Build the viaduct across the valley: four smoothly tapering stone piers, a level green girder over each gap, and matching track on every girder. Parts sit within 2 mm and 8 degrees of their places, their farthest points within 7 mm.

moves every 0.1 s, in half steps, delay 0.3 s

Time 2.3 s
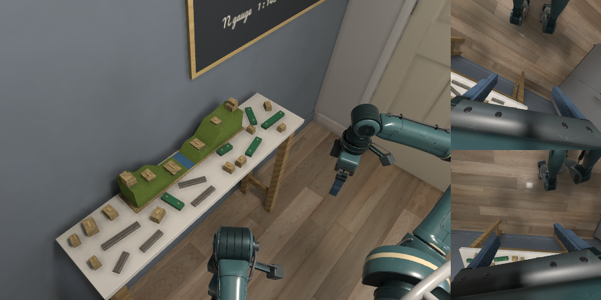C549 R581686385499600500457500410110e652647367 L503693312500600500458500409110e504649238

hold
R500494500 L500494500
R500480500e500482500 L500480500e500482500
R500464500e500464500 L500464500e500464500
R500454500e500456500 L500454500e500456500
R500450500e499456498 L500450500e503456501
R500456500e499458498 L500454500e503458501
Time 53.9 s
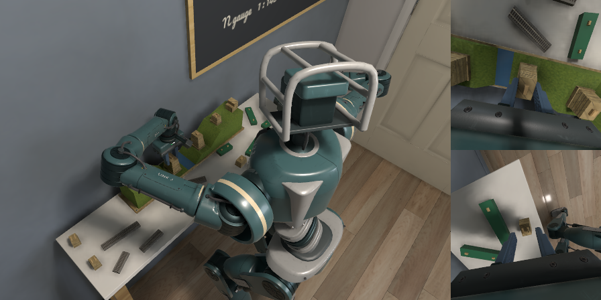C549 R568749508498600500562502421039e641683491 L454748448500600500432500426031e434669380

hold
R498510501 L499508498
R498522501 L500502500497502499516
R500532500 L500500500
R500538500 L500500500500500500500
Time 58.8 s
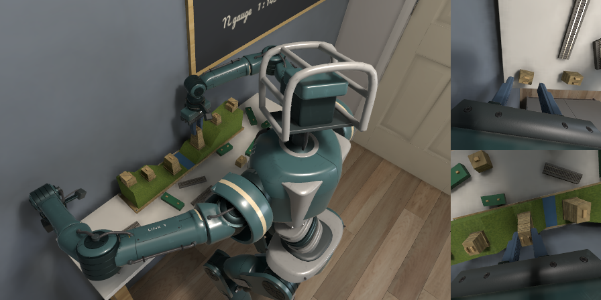C549 R477732473499600499432499427023e545670505 L381751372500600499560499420050e435675324

hold
hold
R500508500 L498512501
R500502500499500498516 L498524501
R500500500 L500534500
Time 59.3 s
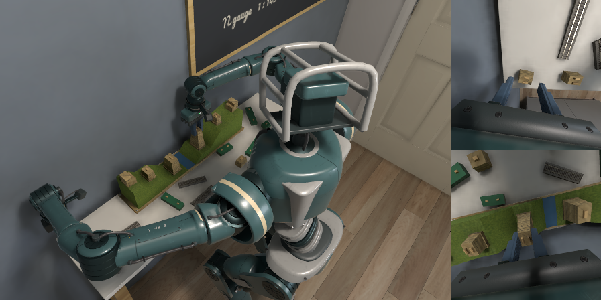C549 R477732473499600500432499427023e545671505 L381751372500600499560499420050e435675324

R500498500500500500500 L500538500
L500530500
L500518500498500501460
R500490500 L500508500498500501460
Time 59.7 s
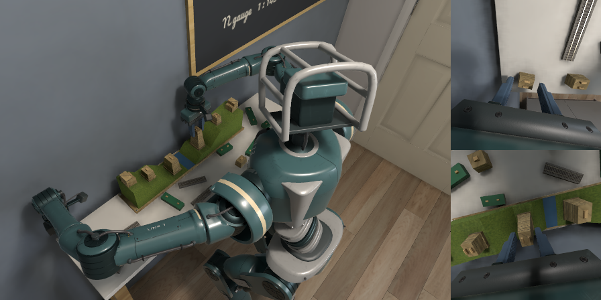C549 R477733473499600499432499427039e545671505 L381757372500600499560499420050e434676325

R502478499 L500504500500500500460
R510458497 L500500500501500502464
R522448490500498500517e515468503
R549466477500496500500e532472512 L500490500
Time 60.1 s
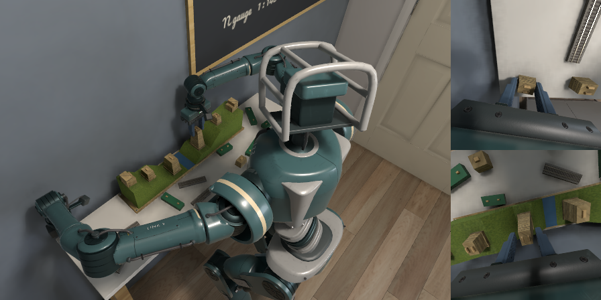C549 R477730473499600499432499427039e546670505 L381760372500600499560499420033e434678326

R575496466 L501474502502498499500
R585522463500498500500 L506448506
R583536464500496500500 L510428510500496500500
R582548467 L522418522
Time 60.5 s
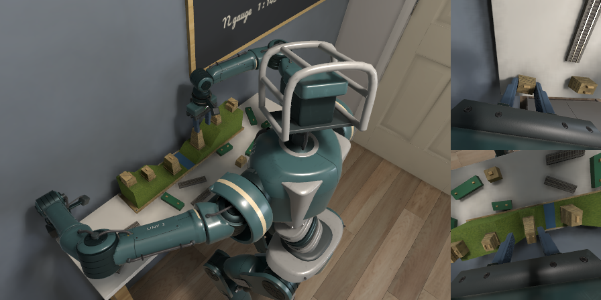C549 R485723469499600500433499426052e550665506 L381759372499600499560500420032e434677326

R581554472499498498500 L534414536499496498500
R579558478499496498500e539518517 L546420548499494498500
R574560485e537522513 L552432555499494498500e501470509
R563558489500498500500 L559442563500494500500e499470514
